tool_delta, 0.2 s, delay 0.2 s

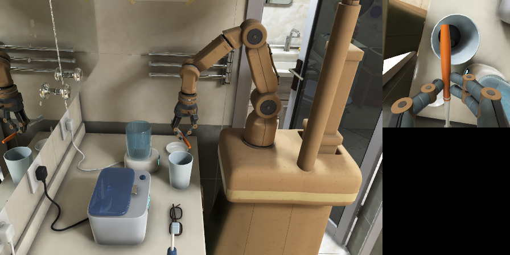R 3 586 964, -6 100 -4, -93 -7 -37, 6, tips 0 -10 122, 10 11 122, -10 10 123. Camera 1608, 3 50 87, 100 -5 0

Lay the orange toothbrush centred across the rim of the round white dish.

R419480552500501471494t500512494i500491497m500490496
